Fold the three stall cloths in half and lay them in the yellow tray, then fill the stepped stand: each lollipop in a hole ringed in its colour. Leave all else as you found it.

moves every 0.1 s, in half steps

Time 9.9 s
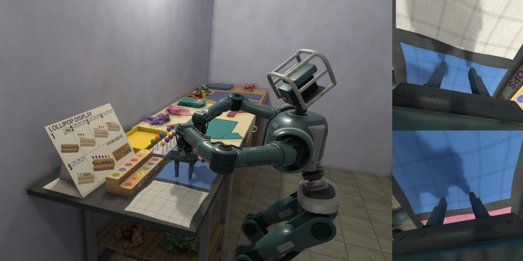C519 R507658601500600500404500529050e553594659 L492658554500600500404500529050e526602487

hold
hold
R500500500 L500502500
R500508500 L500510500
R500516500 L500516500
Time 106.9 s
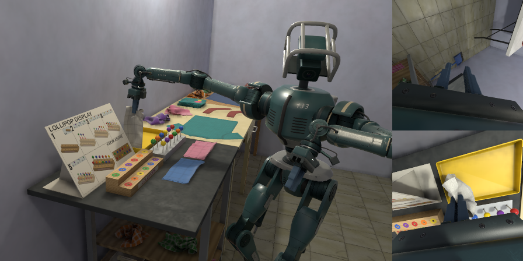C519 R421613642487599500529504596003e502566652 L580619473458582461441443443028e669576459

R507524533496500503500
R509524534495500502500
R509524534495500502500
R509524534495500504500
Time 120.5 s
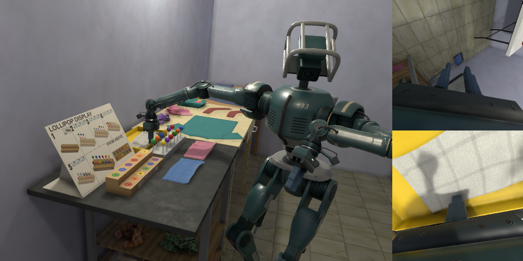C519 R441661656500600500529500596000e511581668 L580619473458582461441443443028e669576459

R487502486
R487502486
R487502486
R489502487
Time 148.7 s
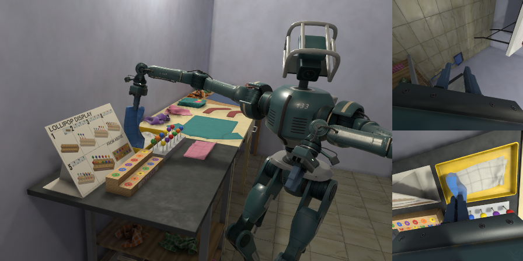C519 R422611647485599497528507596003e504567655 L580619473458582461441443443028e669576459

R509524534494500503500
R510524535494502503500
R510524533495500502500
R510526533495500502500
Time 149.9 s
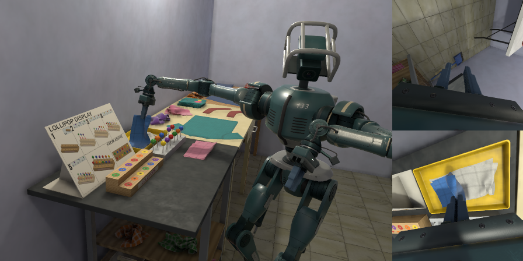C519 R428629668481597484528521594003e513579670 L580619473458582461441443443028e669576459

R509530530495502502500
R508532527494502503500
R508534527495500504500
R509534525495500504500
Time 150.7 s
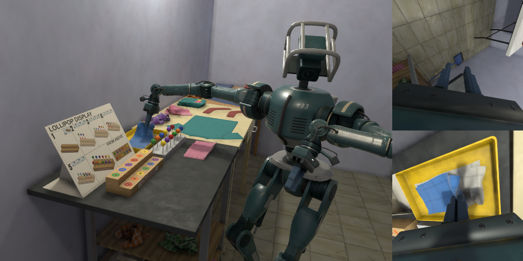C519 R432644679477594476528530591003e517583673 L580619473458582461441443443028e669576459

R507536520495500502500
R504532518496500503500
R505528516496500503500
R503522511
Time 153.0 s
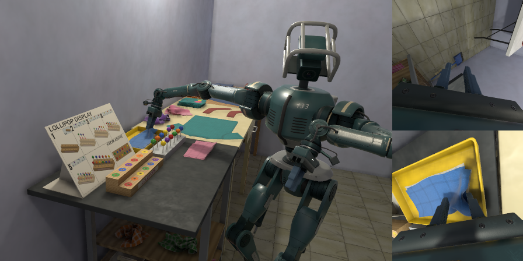C519 R434650687475593473527534590040e513582670 L580619473458582461441443443028e669576459

R502492505
R502490505
hold
hold
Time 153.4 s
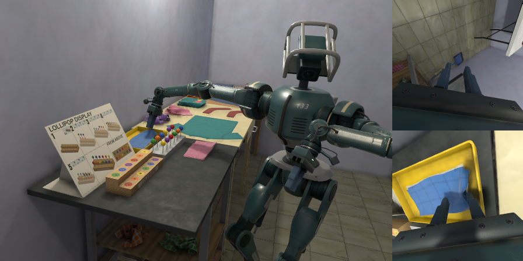C519 R434649689475593473527534590040e514582671 L580619473458582461441443443028e669576459

R500500500
hold
hold
R500490500
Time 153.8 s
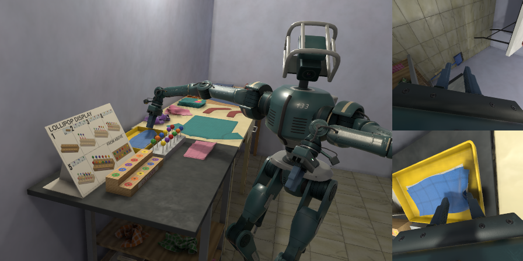C519 R434649689475593473527534590040e514582671 L580619473458582461441443443028e669576459

R503482499501500498500
R505476496507500495500
R504472493515500492500
R503472490520500493500
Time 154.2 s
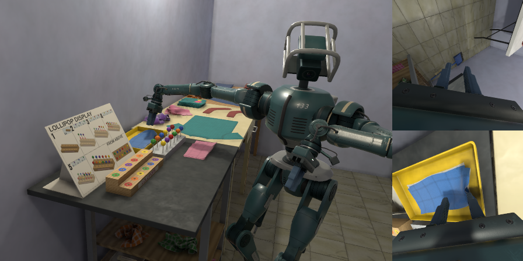C519 R435644688478595478528528592040e517583674 L580619473458582461441443443028e669576459

R503478490520500493500
R502484492517500493500
R502488492512500495500
R502492496506500497500
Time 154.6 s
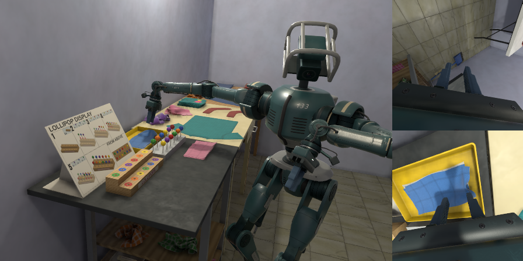C519 R435639685482598490529515595040e519583675 L580619473459582461441443443028e669576459

R503498499
hold
hold
R516490500504498497500
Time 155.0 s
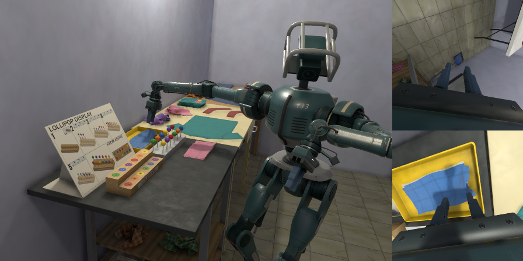C519 R436639685483598491529514595040e519583675 L580619473458582461441443443028e669576459

R534478500508498493500
R555464500511500488500
R570458497512500486500
R580466496511500488500
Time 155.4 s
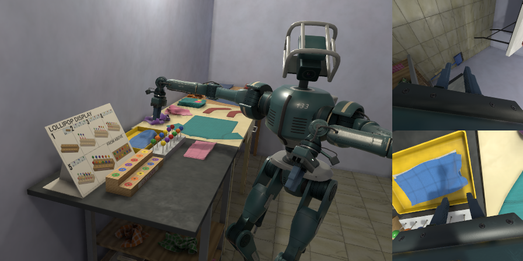C519 R447632685490599498529504596040e527586681 L580619473459582461441443443028e669576459

R585480494508500490500
R589494492502498492500
R591500488
R589504487498500495500e575498530
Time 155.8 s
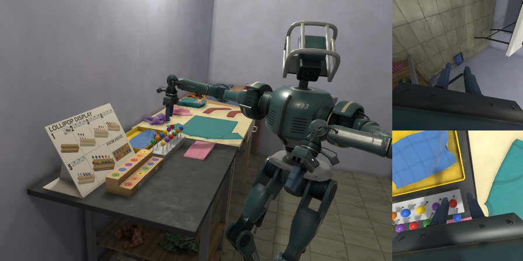C519 R466629683494600502529500596040e542591689 L580619473459582461441443443028e669576459

R589504487e576474528
R589502487498500495500e581472523
R589502487
R587508486496500495500e578490511
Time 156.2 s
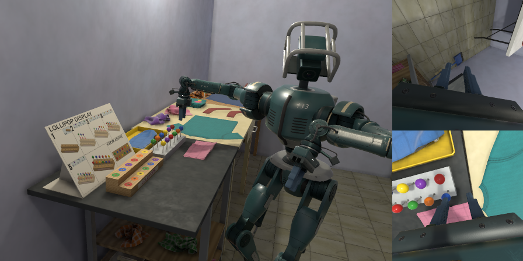C519 R485630681497600502529499596040e560587694 L580619473459582461441443443028e669576459

R587516486e579480506
R584526484496500495500e579492502
R575534484
R551530489496500498500
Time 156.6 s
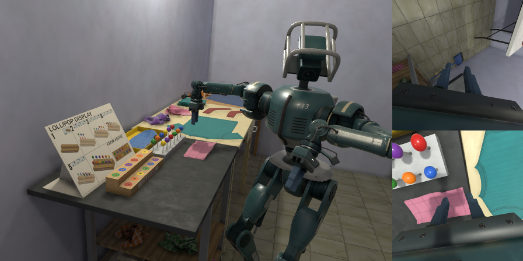C519 R503635678499600500529501596040e576586695 L580619473458582461441443443028e669576459

R529522493
R519518494
R517518493498498499500e519488499
R516516495e518452501
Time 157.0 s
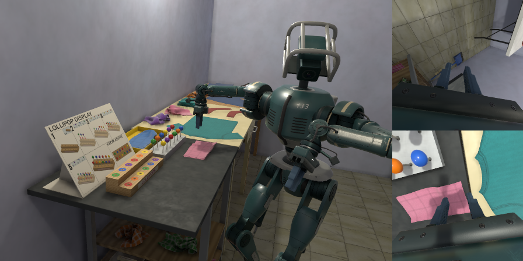C519 R508639676499600498529502596040e582585694 L580619473458582461441443443028e669576459

R517516493e504396497
R520520493497500501500e489354487
R528534490e477352476
R540546490e478394474
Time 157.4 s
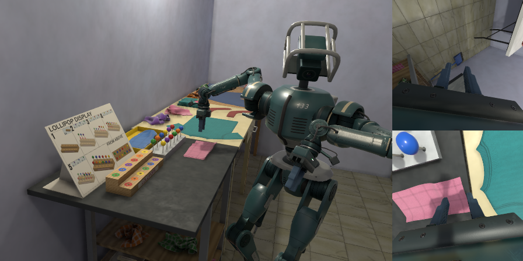C519 R513645675499600497528503596040e580558691 L580619473458582461441443443028e669576459

R534554491497500501500e475442484
R520558493e456470492
R509554496e446480495
R503542499e450486496
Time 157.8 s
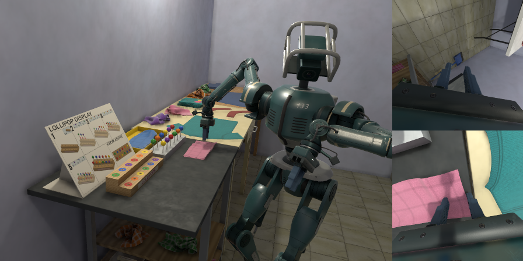C519 R519657673499600496529504596040e571549689 L580619473458582461441443443028e669576459

R502524501e466490495
hold
hold
hold
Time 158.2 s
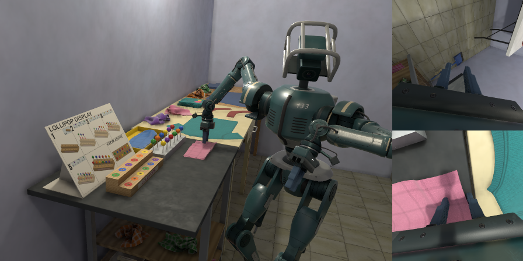C519 R519660673499600496529504596040e567548688 L580619473458582461441443443028e669576459

hold
R500502500
R500506500
R500512500
R500514500
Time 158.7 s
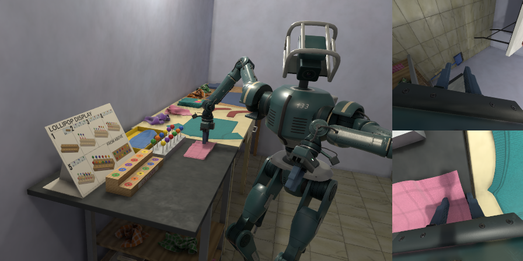C519 R519661673499600496529504596040e566549688 L580619473458582461441443443028e669576459

R498514499499500502500
R498514499
hold
R498512499
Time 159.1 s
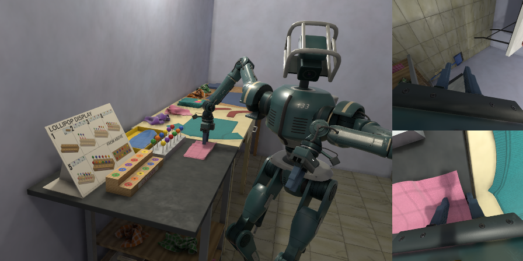C519 R519662673498600496529504596040e565549689 L580619473458582461441443443028e669576459

R498510499
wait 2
R498510499500500500497
hold
R497508496497500501495
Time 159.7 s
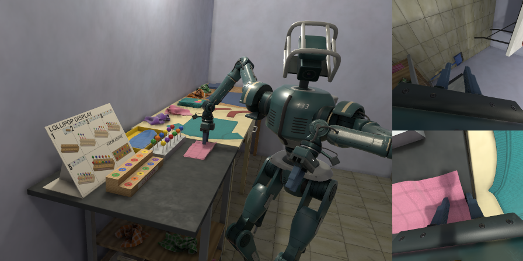C519 R519662673499600496529504596038e565549689 L580619473458582461441443443028e669576459

R497508496497500501495
R497508496500500500495
R497508494
R497508494497500501496
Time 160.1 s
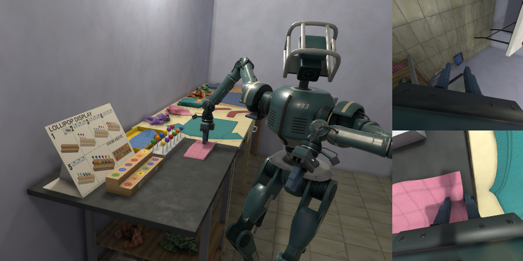C519 R519662673498600496529504596030e565549689 L580619473458582461441443443028e669576459

hold
R498508495498500499497
hold
R498508492497500501495
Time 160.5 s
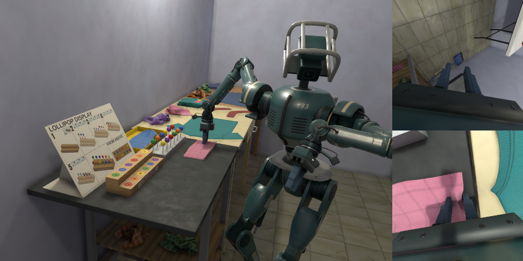C519 R519662672498600495529506596025e565549689 L580619473458582461441443443028e669576459

hold
R498508492497500501495
R497508489
R497508489497498501495
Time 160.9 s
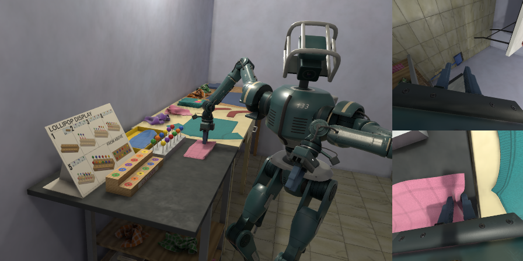C519 R518662672498600494529507595019e566549689 L580619473458582461441443443028e669576459

R497508489495498502500
R496508491495500502495
R495508488490500501500
R497508489489500503497
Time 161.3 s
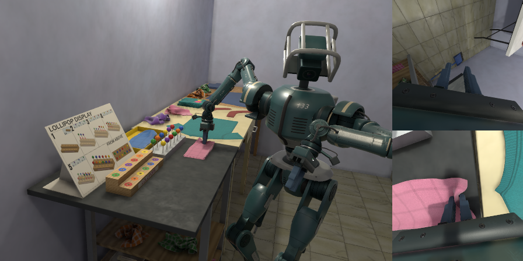C519 R518662671497599490529511595011e567550689 L580619473458582461441443443028e669576459

R497508489492500502500
R499508493496500500497
hold
hold
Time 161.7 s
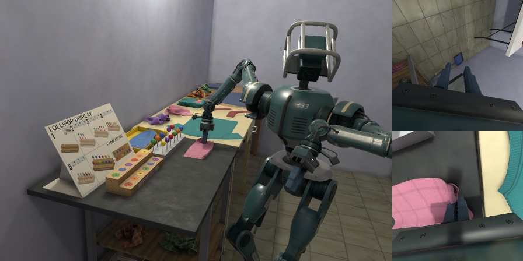C519 R518662670496599487529514595004e568551690 L580619473458582461441443443028e669576459

hold
hold
R496494495500498500507
R490480492
R483462493503500499500
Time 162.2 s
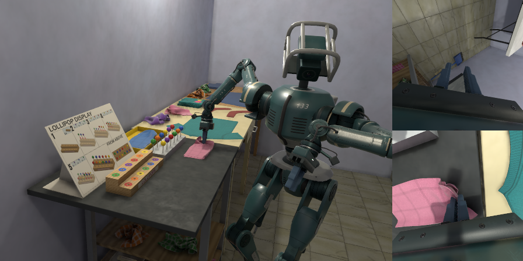C519 R517660669496599487528514595004e569550689 L580619473459582461441443443028e669576459

R477448492508500498500
R473446492512500495500
R471448491512500495500e486478488
R471448486511500497500e490482490
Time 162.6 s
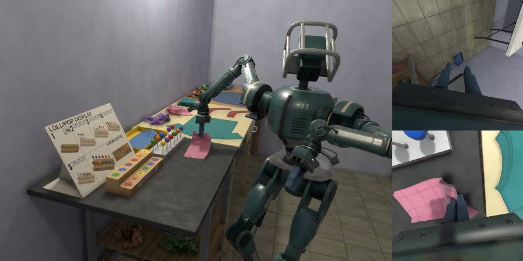C519 R511648667499600494528506596004e567544686 L580619473459582461441443443028e669576459

R473446483508500498500e490482490
R473446478505500498500e490484492
R474448477503500499500e492488493
R477448476e495490493
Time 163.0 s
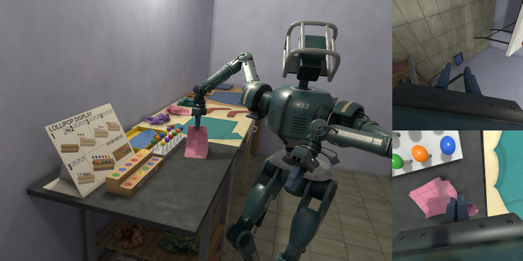C519 R505636663500600499529501596004e565541685 L580619473458582461441443443028e669576459

R477448476e497492494
R476448473e494494494
R476448473e491492495
R478448474e491492495
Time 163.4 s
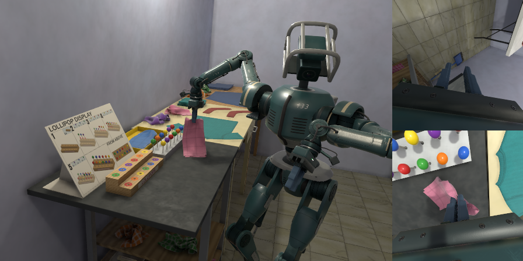C519 R500624657500600499529501596004e564539683 L580619473458582461441443443028e669576459

R480448473502500501500e492506502
R481448472e491526516
R481446472e487536520
R483446473499500502500e484520509
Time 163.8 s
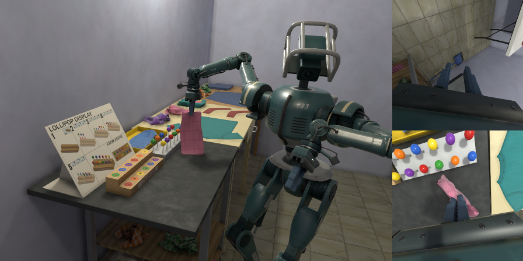C519 R496613651499600500529500596004e561543685 L580619473458582461441443443028e669576459

R484448471e483500498
R484448471501500503500e480492491
R484448471
R484446471501500503500
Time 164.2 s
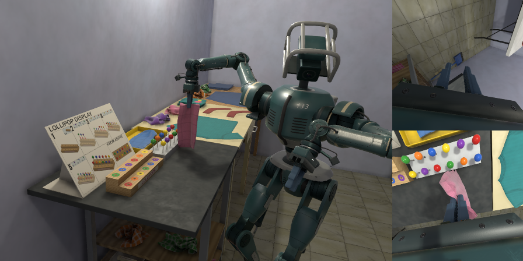C519 R492601645497600500529501596004e557542684 L580619473459582461441443443028e669576459

R484446471500500504500
R482446474502500505500
R482446474502500505500
R479446475503500506500
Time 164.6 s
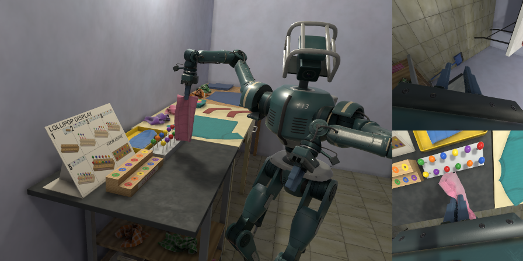C519 R488589639494600501529501596004e553539681 L580619473458582461441443443028e669576459

R479446475502500508500
R480450478501500507500
R485458482502500505500
R487468486502500505500
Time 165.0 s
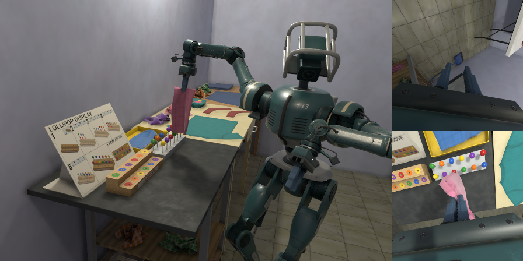C519 R484578634489599503529500596004e550534677 L580619473458582461441443443028e669576459

R491478491
R496488495501500503500
hold
hold
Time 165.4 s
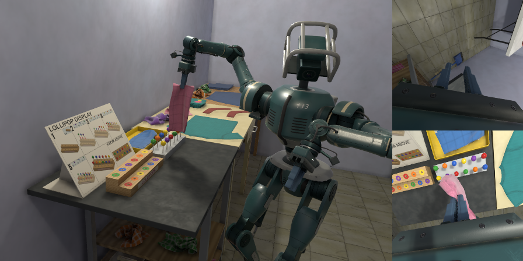C519 R483574632486599504529501596004e549533676 L580619473458582461441443443028e669576459

hold
hold
hold
R501500503
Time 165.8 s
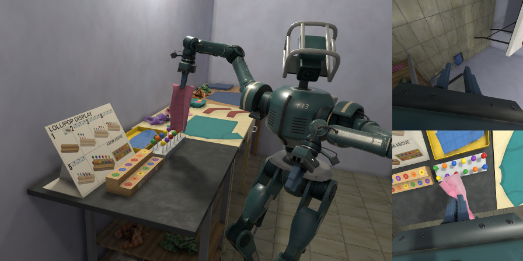C519 R483575633486599504529501596004e549533676 L580619473458582461441443443028e669576459

hold
hold
hold
hold
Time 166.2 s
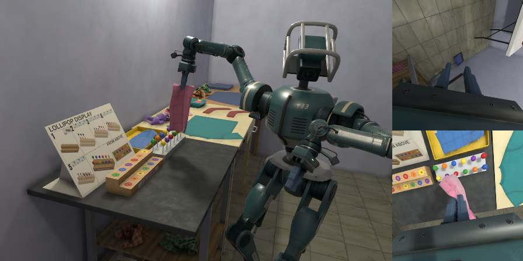C519 R483575633486599504529501596004e549533676 L580619473458582461441443443028e669576459

hold
hold
hold
hold
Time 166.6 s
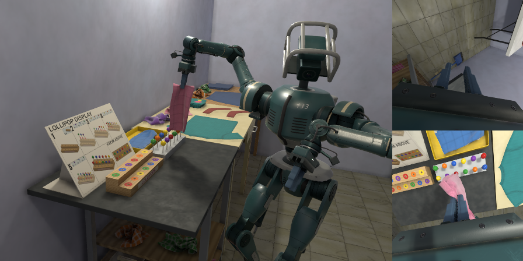C519 R483575633486599504529501596004e549533676 L580619473458582461441443443028e669576459

hold
hold
hold
hold
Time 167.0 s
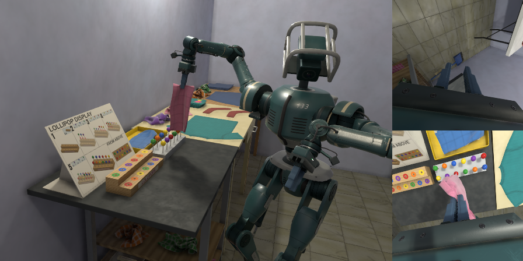C519 R483575633486599504529500596004e549533676 L580619473458582461441443443028e669576459

hold
hold
hold
hold
R498500499
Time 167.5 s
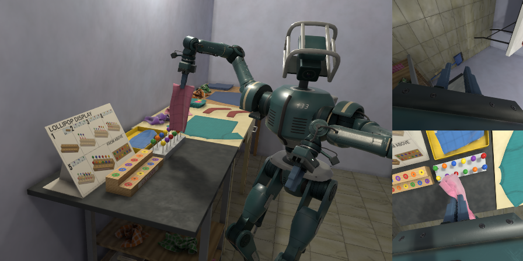C519 R483575633486599504529500596004e549533676 L580619473458582461441443443028e669576459

R487500500
R471498498
R455496498
R442494498501500503500
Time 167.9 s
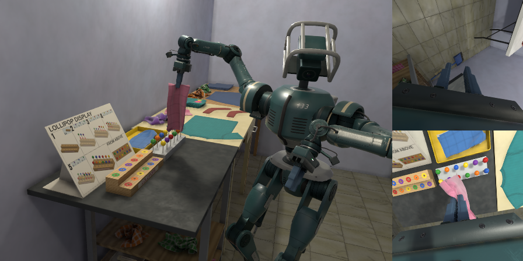C519 R475574633487599504529500596004e545533674 L580619473458582461441443443028e669576459

R437496498
R437498498
R436498500
R436500501
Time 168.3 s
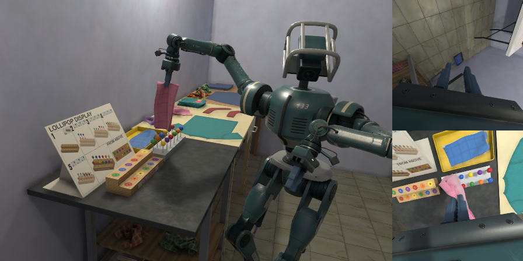C519 R461573632486599504529500596004e535532667 L580619473458582461441443443028e669576459

R437502502500500500500
R437500502
R437500502
R437502502
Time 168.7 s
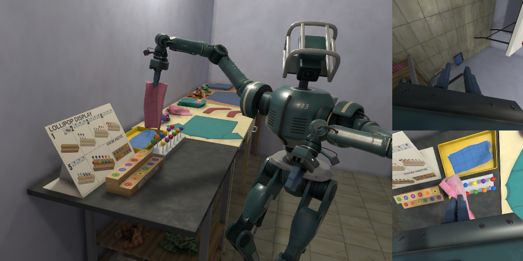C519 R448573633486599504529500596004e525532659 L580619473458582461441443443028e669576459

R436502501500500500500
R436502501
R437506502500500500500
R441514504
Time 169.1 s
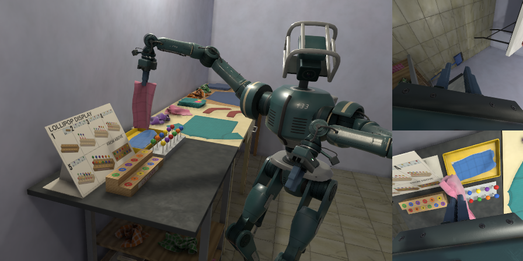C519 R434575634487599504529500596004e514535647 L580619473458582461441443443028e669576459

R446526507500500500500
R451536510498500499500
R458544509
R465552506
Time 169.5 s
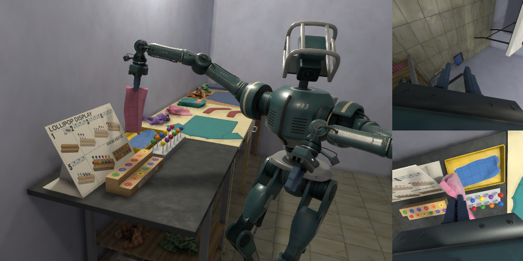C519 R424583635488599503529500596003e505543637 L580619473458582461441443443028e669576459

R475556500500500500500
R484558496
R490554492
R493546492
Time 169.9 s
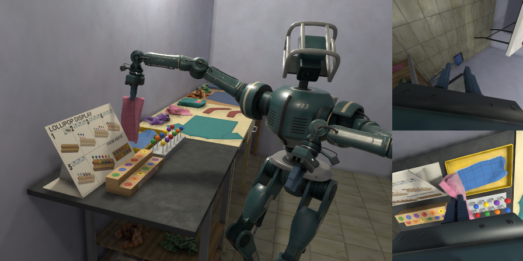C519 R420595634488599504529500596003e502549636 L580619473458582461441443443028e669576459

R497536494
R497524496
R498512499
hold
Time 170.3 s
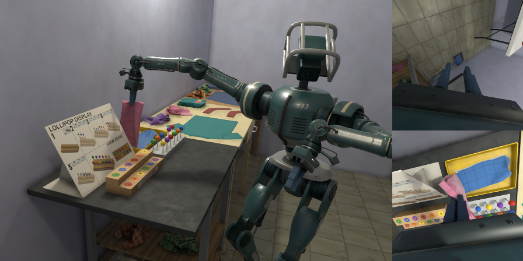C519 R420600634488599503529500596003e501550637 L580619473458582461441443443028e669576459

hold
hold
hold
hold
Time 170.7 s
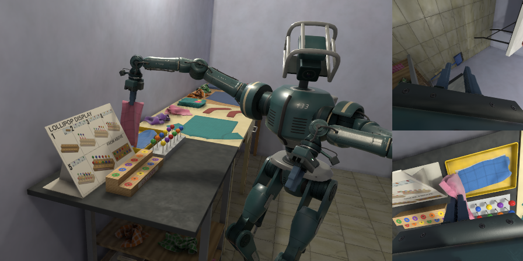C519 R420600634488599503529500596003e501550637 L580619473458582461441443443028e669576459

R501498498
hold
hold
hold
